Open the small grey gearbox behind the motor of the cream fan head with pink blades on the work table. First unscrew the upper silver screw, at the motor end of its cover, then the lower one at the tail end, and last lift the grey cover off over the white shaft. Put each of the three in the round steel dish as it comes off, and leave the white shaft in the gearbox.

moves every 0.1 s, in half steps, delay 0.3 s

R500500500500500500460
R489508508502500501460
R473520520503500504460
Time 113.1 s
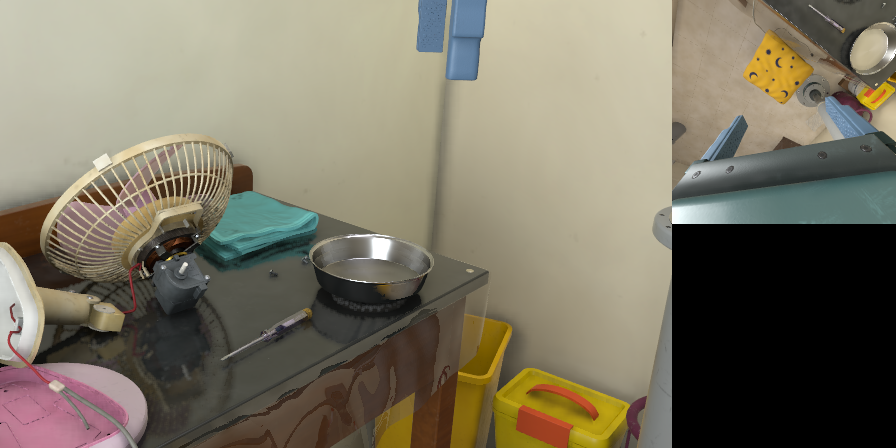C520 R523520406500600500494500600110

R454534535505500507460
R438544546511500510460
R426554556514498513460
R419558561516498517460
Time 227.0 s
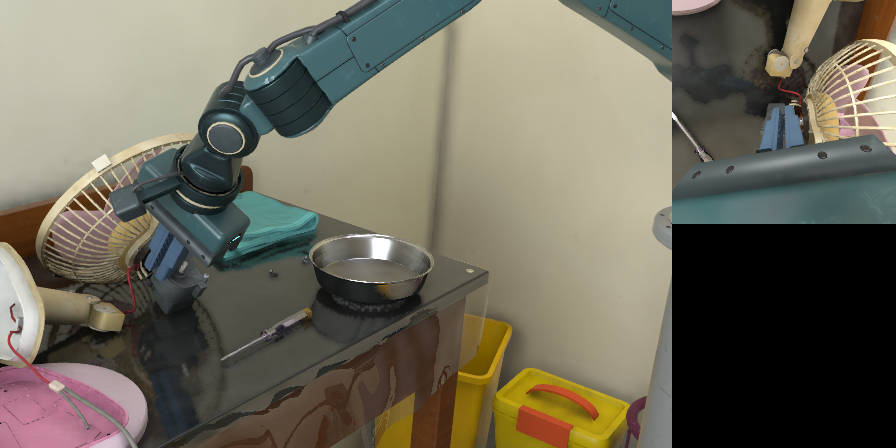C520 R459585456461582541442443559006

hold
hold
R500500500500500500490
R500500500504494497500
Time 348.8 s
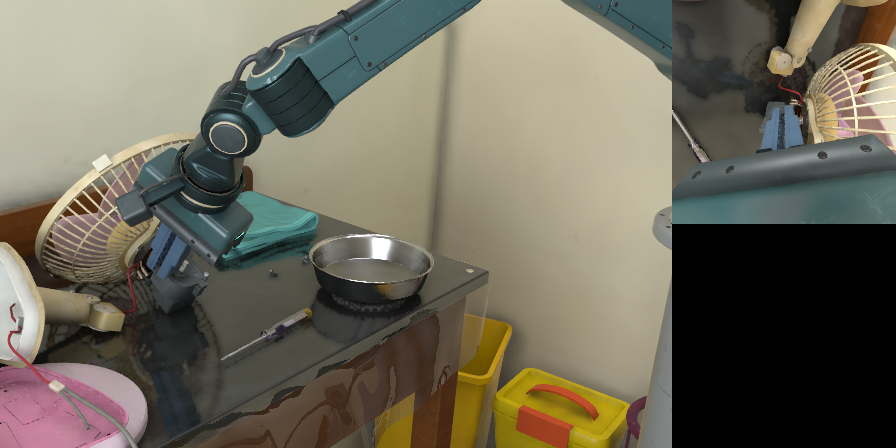C520 R459585456461582542417449523005

R500500500500500500509
R500500500496504503500
R499498502483532516500
R496498503469564532500
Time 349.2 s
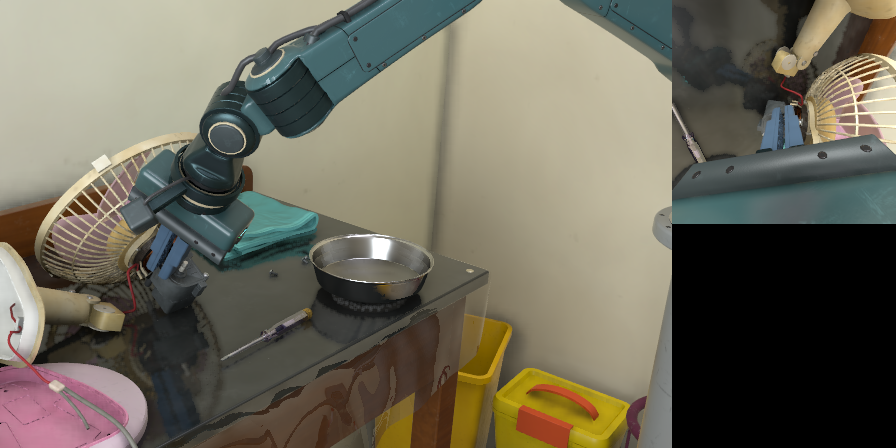C520 R459585456461582542417449523005

R496498505462580542509
R496498505461584543509
R497498505469562532509
R498500504486530515509
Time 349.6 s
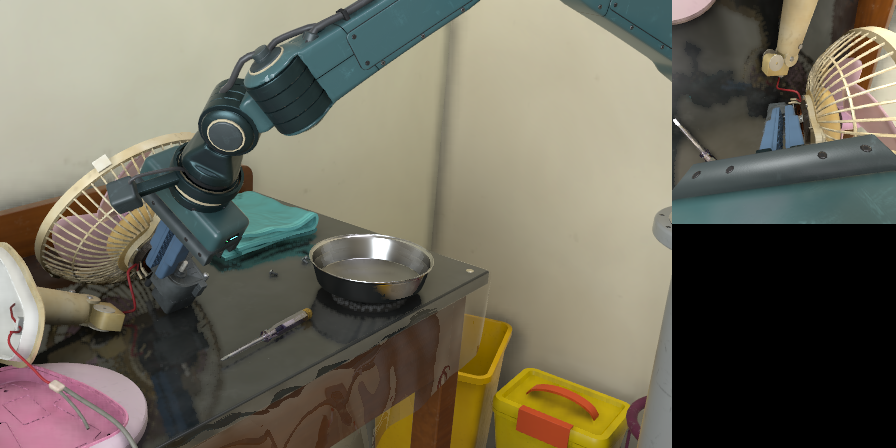C520 R459585456460582541450443565006

hold
R500500500500502500500
hold
R500500500500500500490
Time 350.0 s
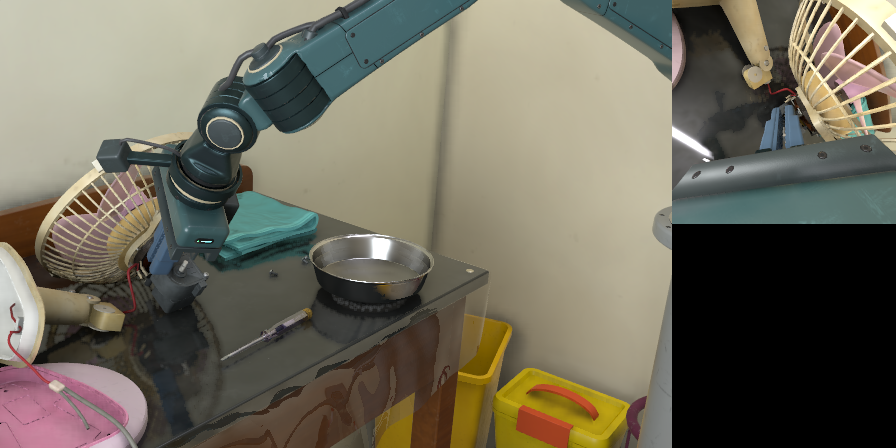C520 R458585457460582542471446579006

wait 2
R501502498510480489500
R502502496524448474500
R504504495536426462500
R504504495538420458500
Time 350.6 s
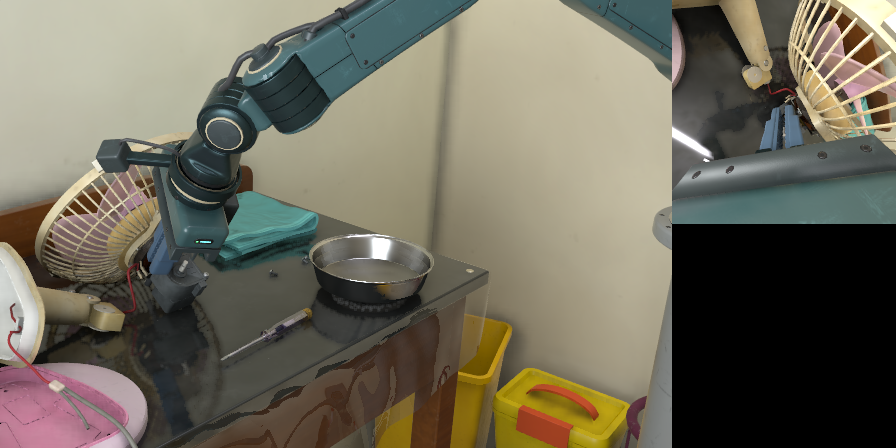C520 R458585457460582542470446578006

R504504495537422460500
R502502496523450476500
R501500498510480489500
hold
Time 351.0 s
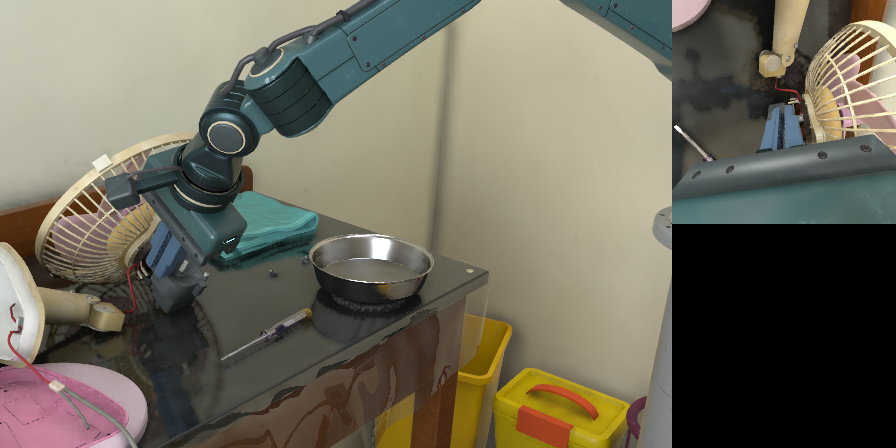C520 R459585456461582542425445536005

hold
R500500500500500500509
R500500500496506503500
R497498501483532516500
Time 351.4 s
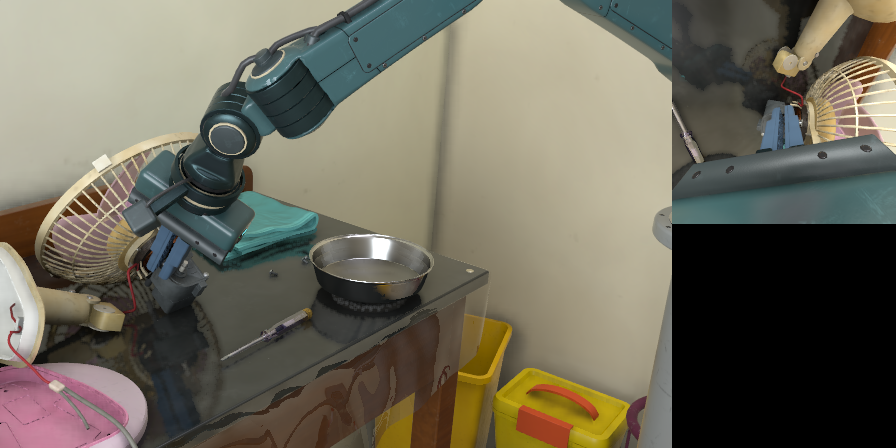C520 R459585456461582542416450520005

R496498503469562532500
R496496505463578540509
R497496505460582541509
R498498504468568534509
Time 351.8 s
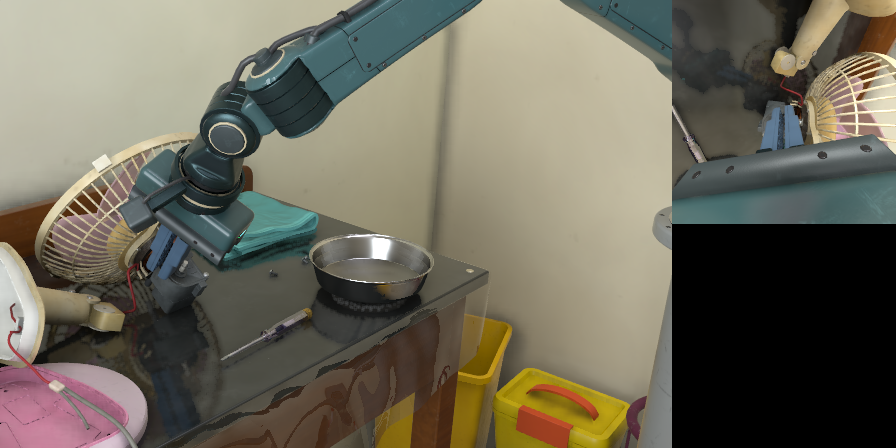C520 R459585456461582541424446536006

R499498502482536518500
R499500502495512506509
hold
hold
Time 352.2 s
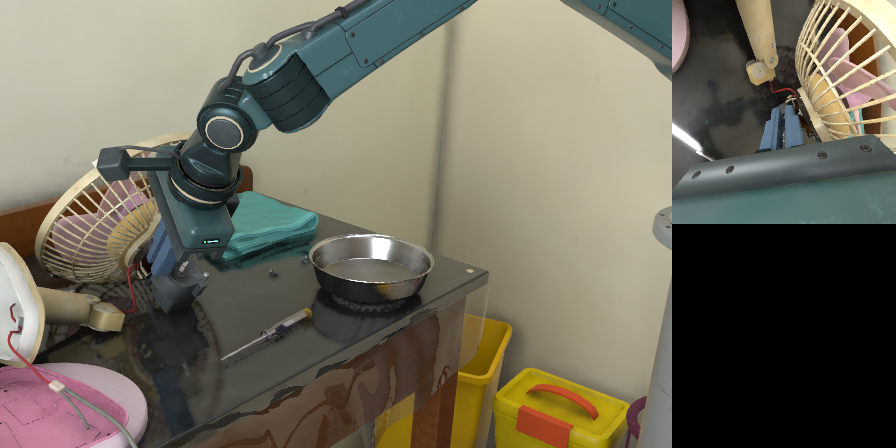C520 R459585457461582541469446578006

hold
R502500501500500500490
R502500501504494497500
R501502498517466484500
R502502496531436468500
R503504495537420460500
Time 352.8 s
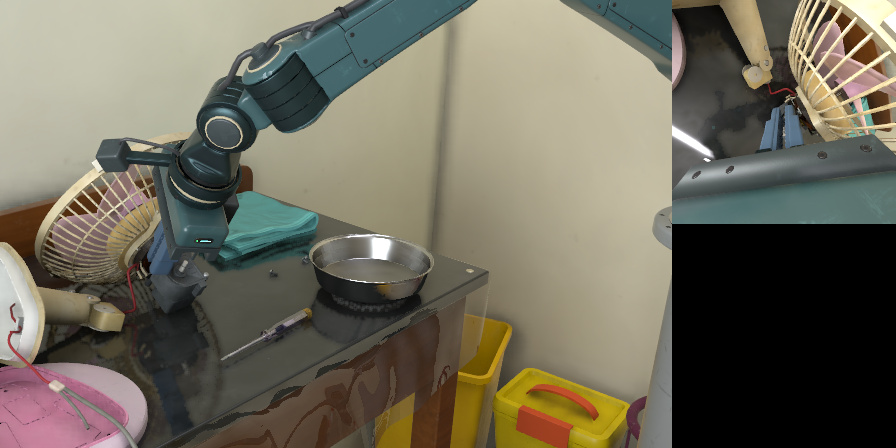C520 R459585457461582541470446579006

R503504495541416457500
R502502496531436468500
R501502498514468485500
R501500498
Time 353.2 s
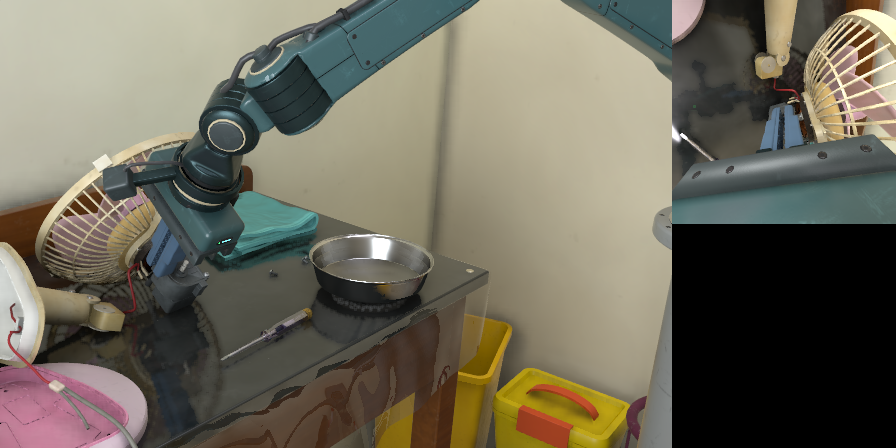C520 R459585456461582541430444544005

hold
R499500497500500500509
hold
hold
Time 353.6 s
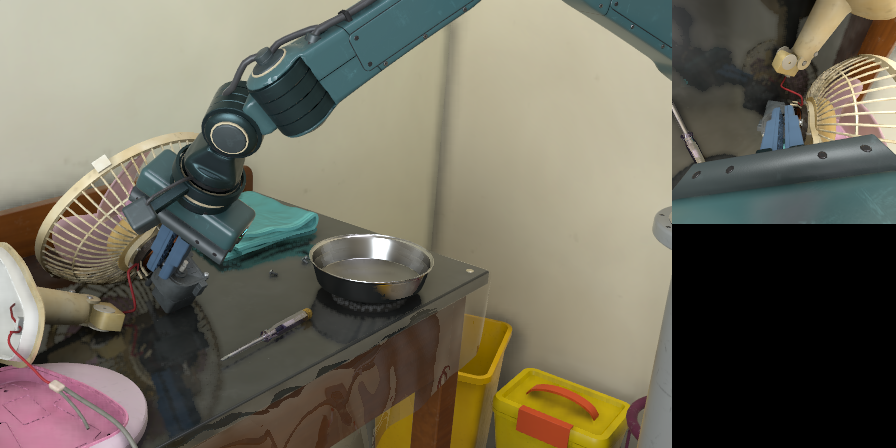C520 R459585456460582541417449522005

R499500502490522511500
R498498504474554527509
R497496505464576538509
R497496505460582541509
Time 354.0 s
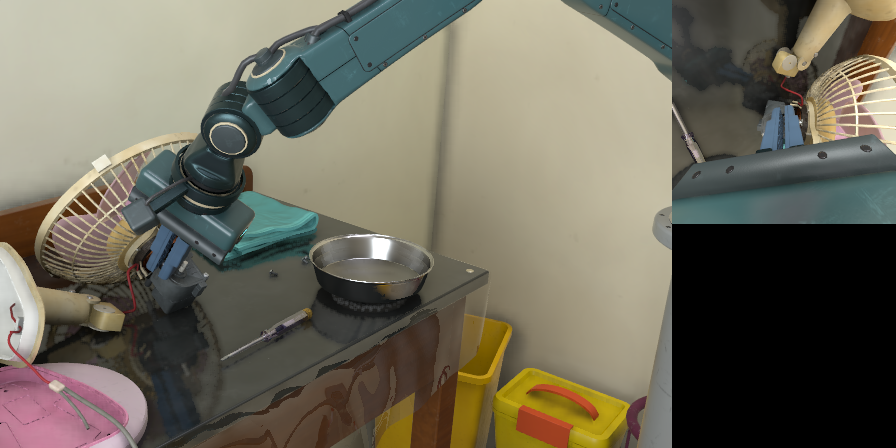C520 R459585456460582541417449523006

R497498505465574536509
R498498504478544523500
hold
hold
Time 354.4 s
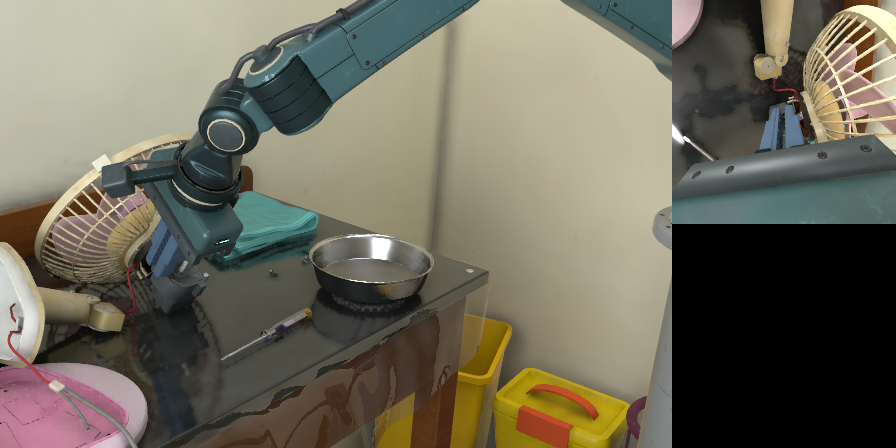C520 R459585456461582541458444571006

R501500503502500501490
R502500501504496497500
R501502498517468484500
R502502496531438468500
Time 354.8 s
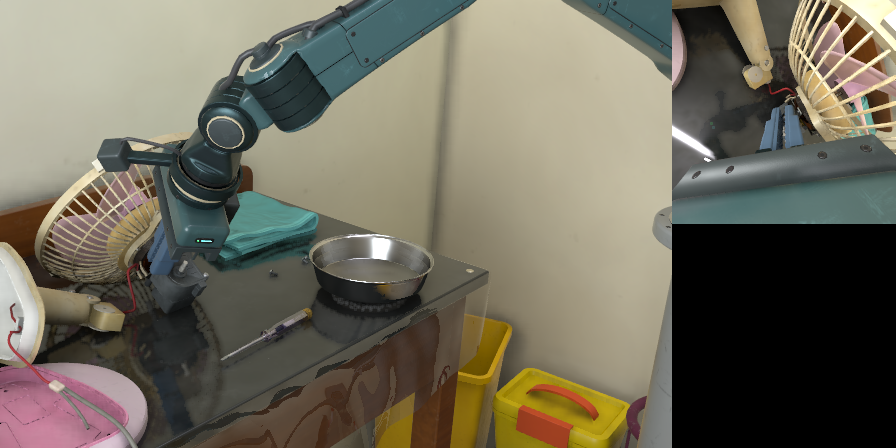C520 R459585457460582541471446579006

R503502495537420460500
R503502495537420460500
R503502495527444471500
hold
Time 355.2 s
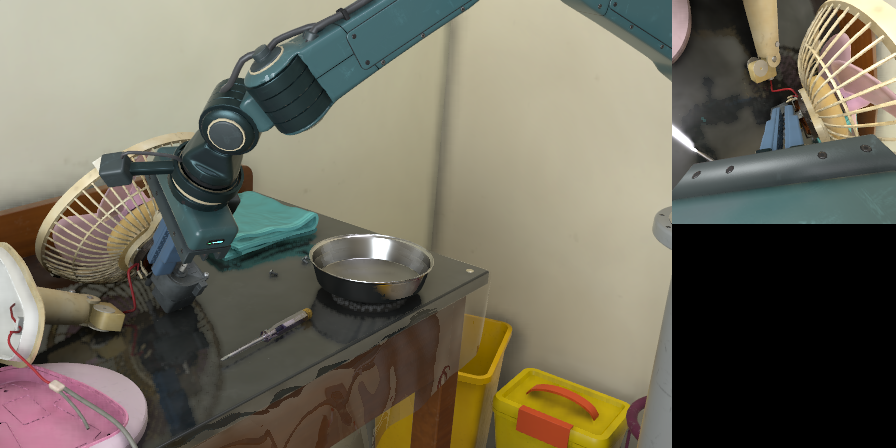C520 R459585457460582542442442558005

hold
hold
R500500500500500500509
R500500500496504503500
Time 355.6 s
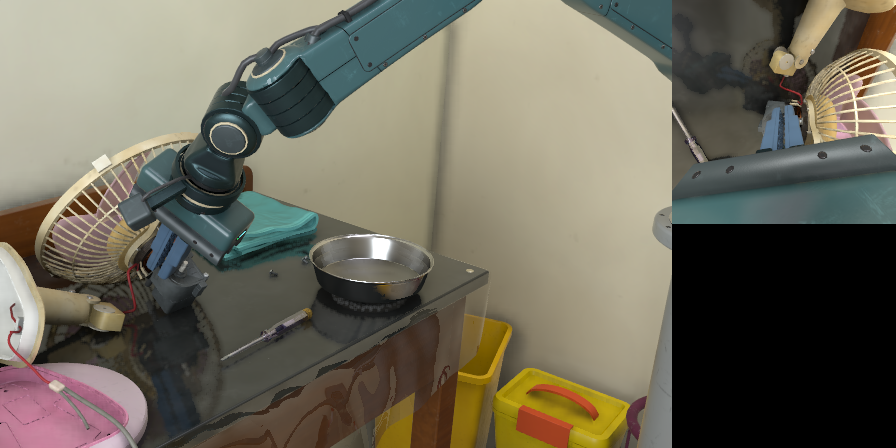C520 R459585456460582542419447527005

R497498501483532516500
R496498503470562530500
R496498505464578538509
R497498505463578540509
R498498504473556529509
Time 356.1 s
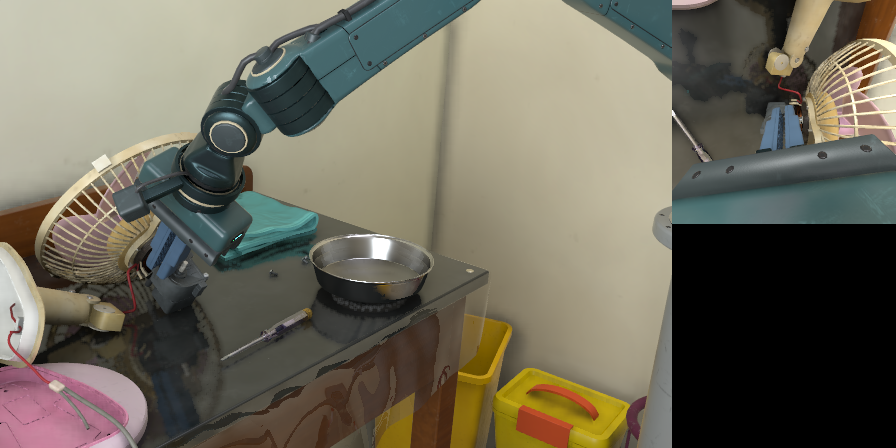C520 R459585456461582541434444549006

R499498502488524512509
hold
R500500500500500500500
hold
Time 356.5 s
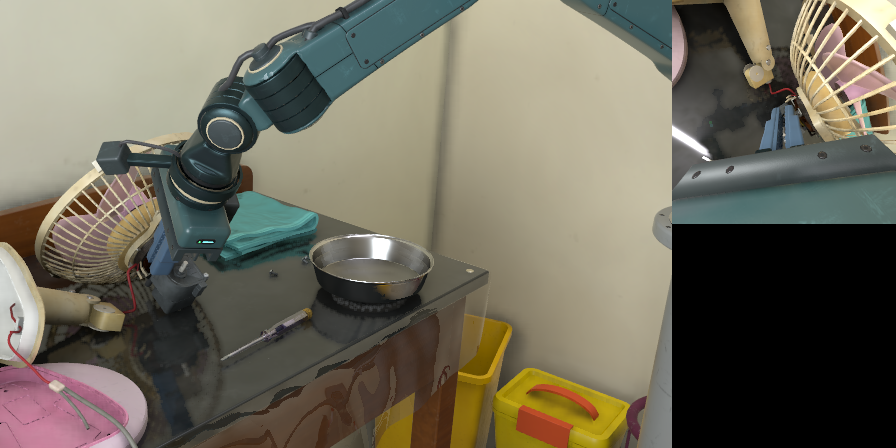C520 R459585456461582541470446579006

R500500500502500501490
hold
R500500500501498498500
R500502500513474486500
R502502496527442471500
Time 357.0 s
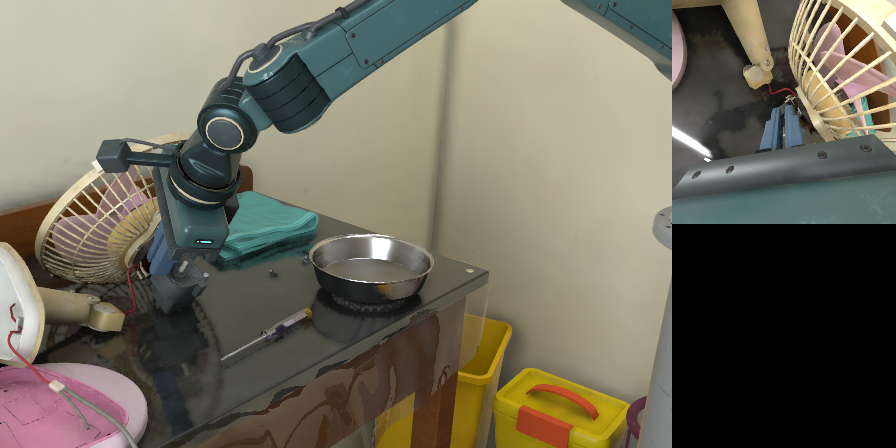C520 R459585456460582542470446579006

R504504495537422460500
R504504495541416457500
R504502497533430465500
R503502499519462480500
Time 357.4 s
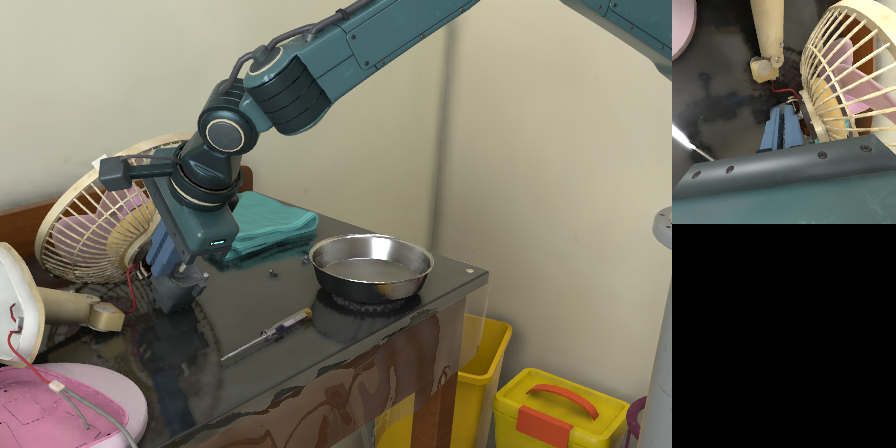C520 R459585456460582541438443553005

R501500498
hold
hold
R500500500498500499509
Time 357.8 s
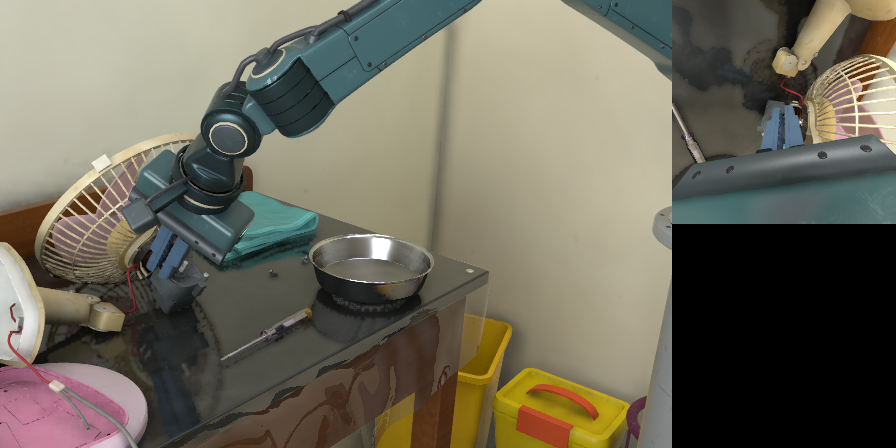C520 R459585456461582542417449521005

R500500500496506503500
R497498501483534516500
R496498503469564532509
R497496505462580542509
